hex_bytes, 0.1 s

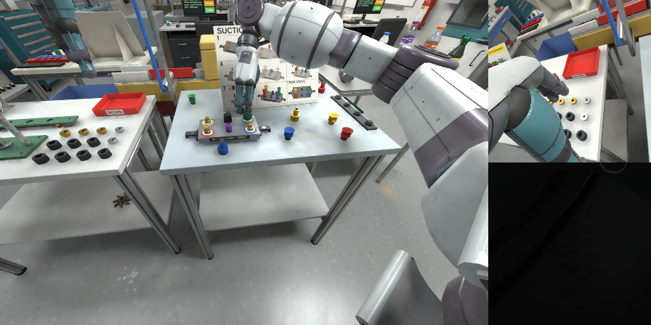R 11 293 561, -1 100 0, -29 0 -96, 22, tips 21 37 153, 34 79 155, 9 79 155. L -332 110 409, 0 100 0, 62 0 -78, 119, tips 22 14 152, 30 -130 154, 6 -130 154. Base. Camera 374, 0 71 71, 100 0 0

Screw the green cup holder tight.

800800800800800800D0B800800800800800800800800800800800800800800800000800800800800800800800800800800800800
